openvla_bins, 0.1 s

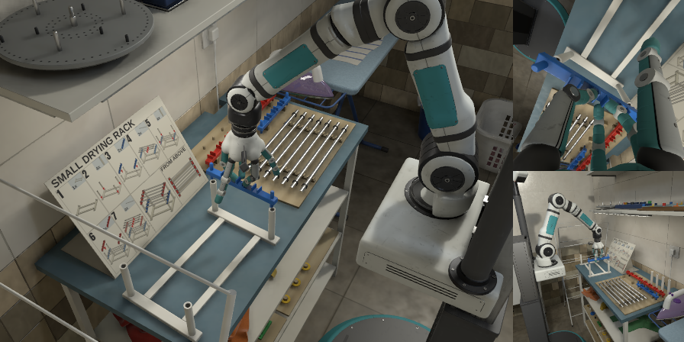R -37 19 1299, -5 76 65, -61 -53 58, 16, tips 0 -16 146, 95 -30 143, 10 14 147, -8 12 146, -89 -29 145. Base. Camera 1921, 0 -75 -67

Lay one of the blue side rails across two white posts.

129 130 131 132 129 124 1 128 128 128 128 128 128 128 128 128 128 128 128 128 128 128 128 128 128
